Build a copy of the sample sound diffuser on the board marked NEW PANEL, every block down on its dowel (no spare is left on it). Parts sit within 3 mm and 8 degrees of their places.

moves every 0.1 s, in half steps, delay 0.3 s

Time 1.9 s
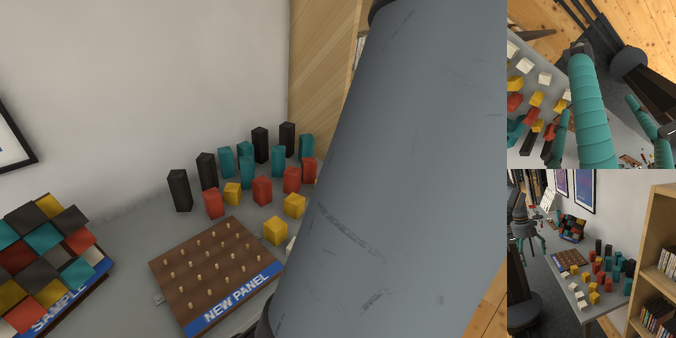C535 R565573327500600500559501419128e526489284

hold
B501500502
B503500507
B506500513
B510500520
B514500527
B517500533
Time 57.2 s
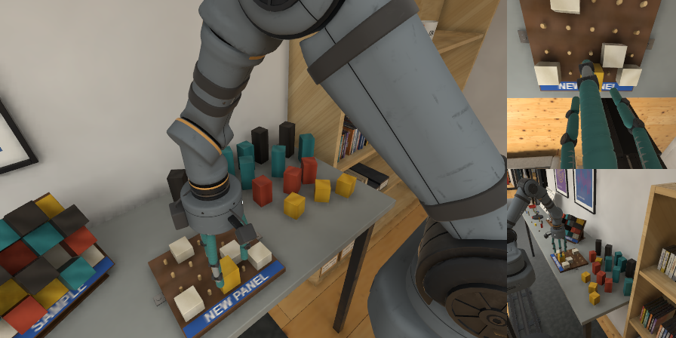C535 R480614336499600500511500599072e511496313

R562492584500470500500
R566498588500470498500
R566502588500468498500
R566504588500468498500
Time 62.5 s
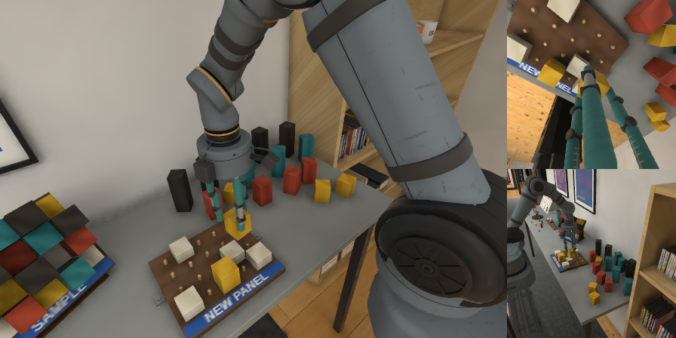C535 R480606354501600500457500590051e512494322

R451498455500504502500
R466506468
R481512483498502500500
R490514495
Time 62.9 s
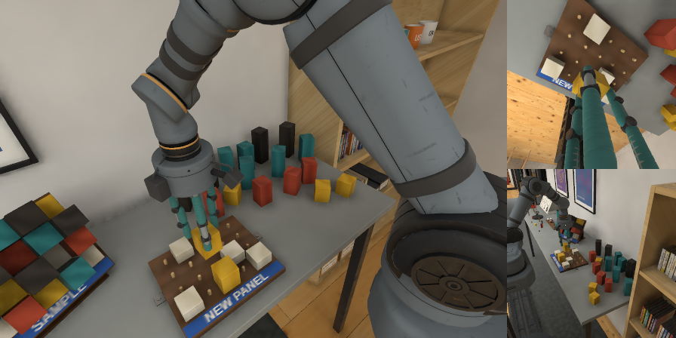C535 R466604341501600500462500592051e506496315

hold
R500502500500500502500
hold
hold
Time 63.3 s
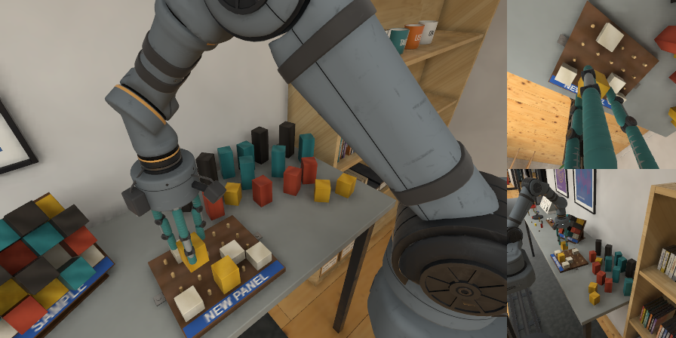C535 R462606338501600499463501593051e503498315

R500506500500504500500
R500514500500508500500
R500518500
R500520500
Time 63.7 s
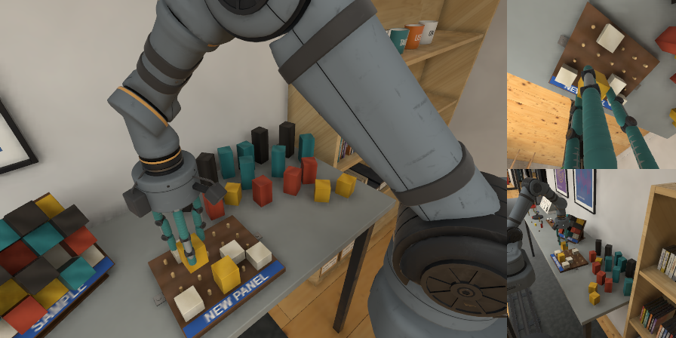C535 R462606338500600500463500593051e503498315

R500524500
R500526500
R500526500
R500528500
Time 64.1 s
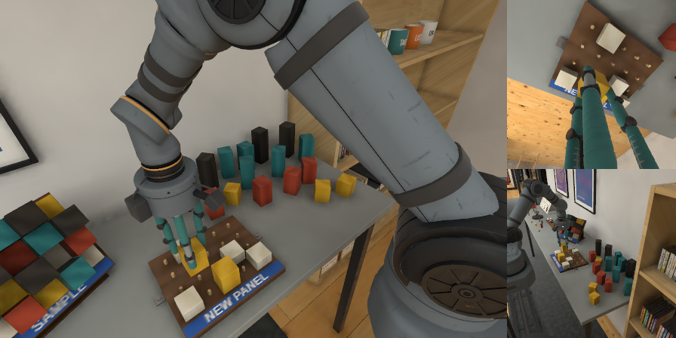C535 R462610338500600500466500594051e501501316

R500524500
R502520498
R502518498e498514496
R502520500
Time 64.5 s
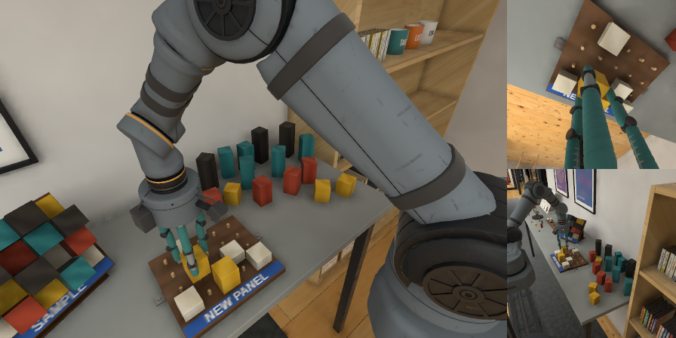C535 R462616338500600500466500594051e499504317

R500520500
R500520498500500500500
R500512498
hold
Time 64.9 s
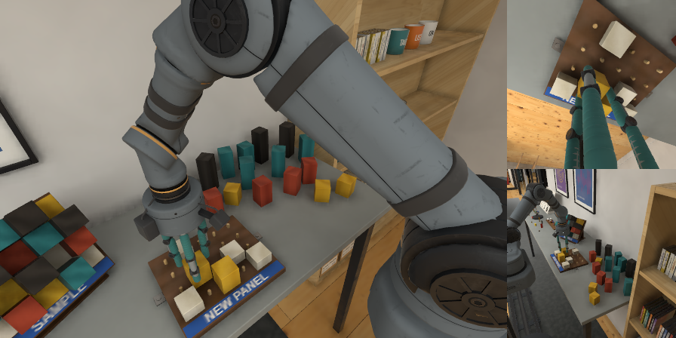C535 R462621338500600500466500594051e498506317

hold
R502502498500500500521
hold
hold
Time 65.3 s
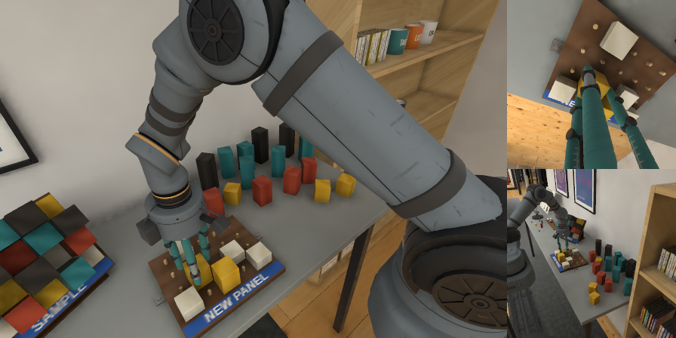C535 R462623338500600500467500594051e498507317

hold
R498500502
hold
R500500500
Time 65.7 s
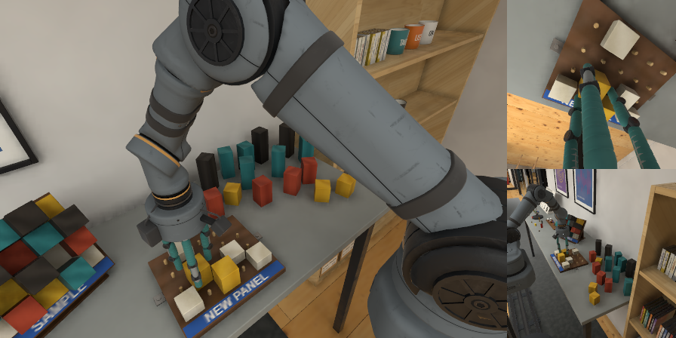C535 R462623337500600500466500594067e498507317

hold
hold
hold
R500492500
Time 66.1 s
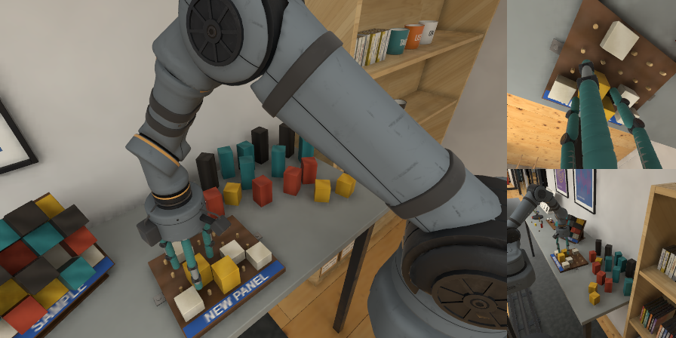C535 R462623338500600500466500594072e498507317

R500480500
R500466506
R503456514500502500500
R506452530500504500500
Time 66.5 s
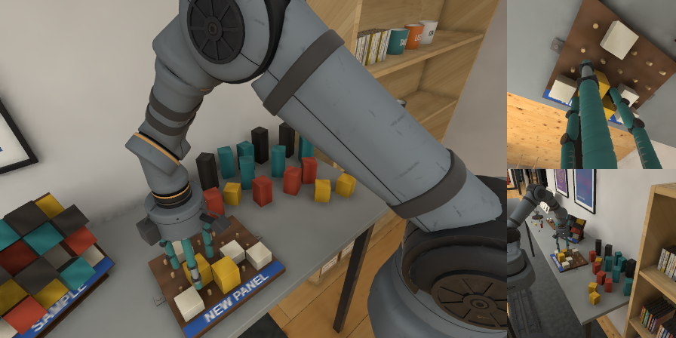C535 R462621338500600500467500594072e498506316

R511454545500506498500
R515462567500508498500
R518470583500510500500
R521478595500512500500
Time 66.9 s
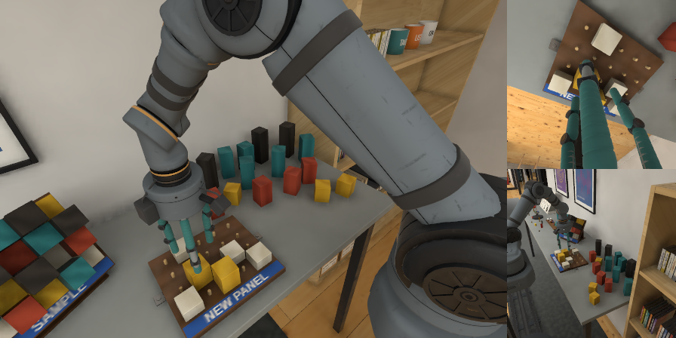C535 R463611343500600500469500595072e502501318

R523486599500512500500
R523494599500512500500
R523498601500514500500
R523498601500514500500
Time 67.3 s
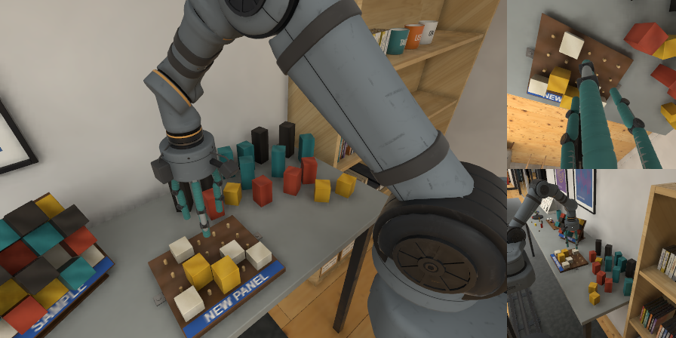C535 R468606363500600500477500597072e505500330

R523500599500512500500
R523504599500512500500e507528568
R523510597502512500500e506534564
R520518587502512500500
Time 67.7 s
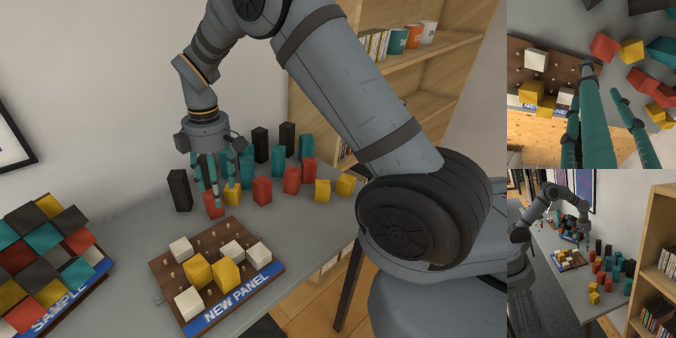C535 R473605384500600499487501599072e507503346

R515528569502508502500
R511536549502506502500
R506538530
R503532516
